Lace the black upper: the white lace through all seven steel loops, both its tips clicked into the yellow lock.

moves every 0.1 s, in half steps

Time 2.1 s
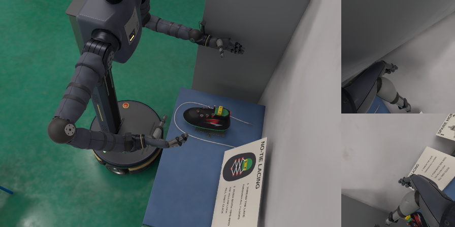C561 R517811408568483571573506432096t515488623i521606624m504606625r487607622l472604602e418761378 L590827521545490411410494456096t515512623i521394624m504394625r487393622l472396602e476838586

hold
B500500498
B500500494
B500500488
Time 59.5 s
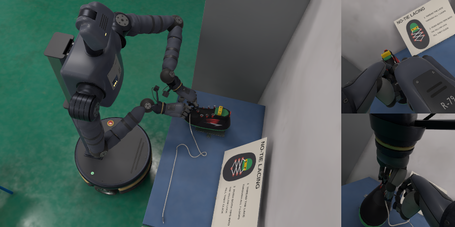C561 R538875460568573503573433483000t519538606i519552608m507545565r490542557l479541552e428877411 L539876466511596474405517525004t517467607i518439608m506457574r491460566l479461559e518827565

hold
Li501505500
Li501505500
Li501505500
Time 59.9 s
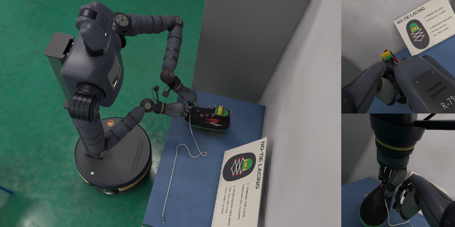C561 R538875460568573503573433483000t518538606i519552608m507545565r490542557l479541552e428877411 L539876466511596474405518525000t517462607i519445608m506457574r491460566l479461559e518827565

Lt500499500i500505500
Lt500501499i500502499
Lt501498497i501504497m500500499r500500499l500500499
Lt501495496i501506496m500500497r500500497l501500497
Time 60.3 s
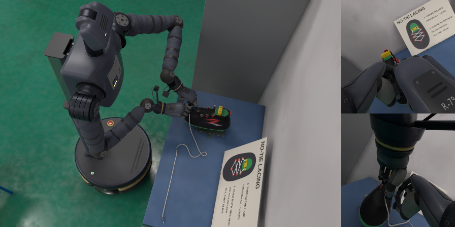C561 R538875460568573503573433483000t518538606i519552608m507545565r490542557l479541552e428877411 L539876466511596474405518525000t518463606i519447608m506457573r491460566l479461559e518827565

hold
Lm500500497r500500497
Lm500500497r500500497l500500498
Lm500500497l500500498
Lm500500497r499500497l500499498
Lm500500497r499500497l501499498
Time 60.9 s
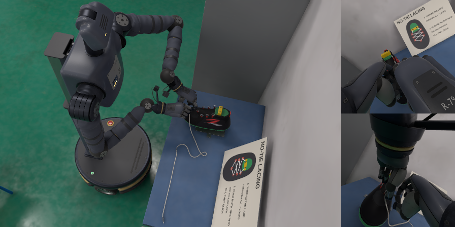C561 R538875460568573503573433483000t518538606i519552609m507545565r490542557l479541552e428877411 L539876466511596474405518525000t518463606i519447608m506456568r491460561l479461555e518827565

Lt500497499i500503498m500500499r500500499l500500499
Lt500499500i500501500m500500501r501500501l500501501
Lt500502500i500499500m500500502
Lt500503500i500497500
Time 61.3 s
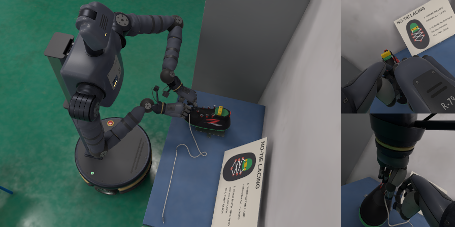C561 R538875460568573503573433483000t518538606i519552608m507545565r490542557l479541552e428877411 L539876466511596474405517525000t517464606i519446609m506456568r491460561l479461555e518827565

Lt500505500i499496500r500500501
Li499495500
Lt500501500i499495499m500500502r499500502l500500502
Lm500501503r499500503
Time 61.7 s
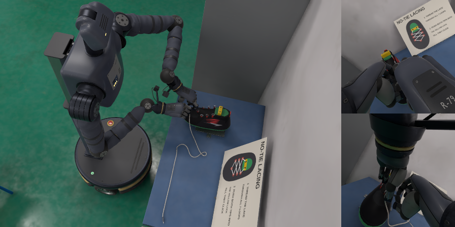C561 R538875460568573503572433483000t518538606i519552608m507545565r490542557l479541552e428877411 L539876466511596474405517525004t517467606i518440608m507456569r491460562l479461556e518827565

L500500500502500504500m500500505r499499504
L500502500504500512500m500500502r500500502l500500502e509484496
L501502498504500519500m500500502r500500502
L503502499506500525500m500500502l500500502
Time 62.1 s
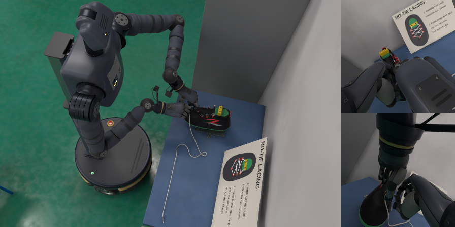C561 R538875460568573503572433483000t518538606i519552608m507545565r490542557l479541552e428877411 L538877466501597477404507525004t517467606i518439608m507457573r490460565l478461558e520824565

L501500498506500525500
L500500500505500522500
L500500500504500517500
L500498500502500508500
